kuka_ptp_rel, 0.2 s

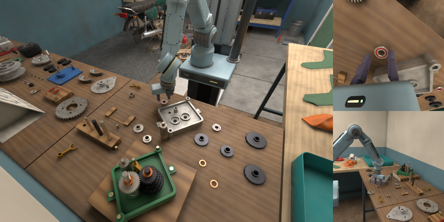R joints 6 36 10 113 -31 47 -37, 505 -14 36, -13 -11 -99, -67 74 0, 40. Torso joints 523. Base. Camera 1006 273 538, -60 -35 -72, -48 88 -3

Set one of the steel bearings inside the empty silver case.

PTP_REL {A1 -0.10, A2 0.67, A3 -0.19, A4 -0.08, A5 -0.04, A6 -0.68, A7 0.38}
